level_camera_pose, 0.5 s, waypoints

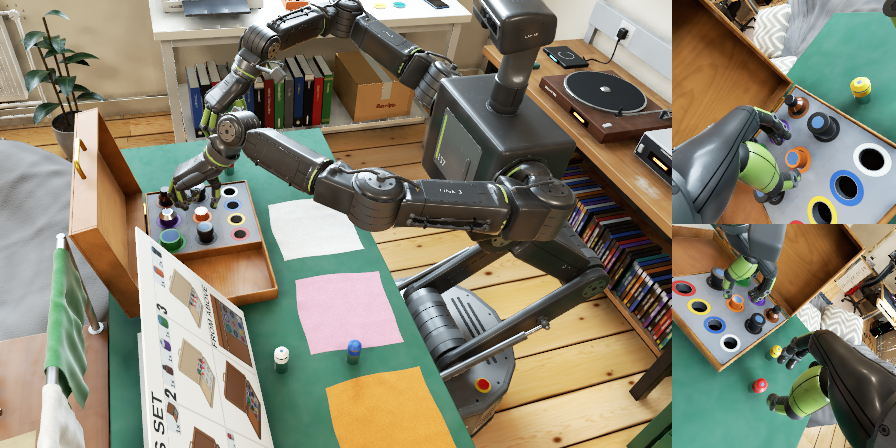R -194 740 1053, 1 100 -1, -81 0 -59, 43, tips 15 18 125, 23 76 125, 6 76 125, -10 40 66, -22 39 59. L -230 789 865, 5 100 -3, 100 -5 -1, 43, tips 15 -18 124, 24 -76 126, 7 -76 126, -10 -40 66, -22 -39 59. Base. Camera 1635, 5 69 72, 100 -8 0
R451685513501600499419500441043t500500500i500500500m500500500r500500500l500500500 L442697466505600497600495499043t500500500i500500500m500500500r500500500l500500500 B500500500

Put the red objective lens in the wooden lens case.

R451697513501600499415500447043r500500501 L453683459504600497600496506043
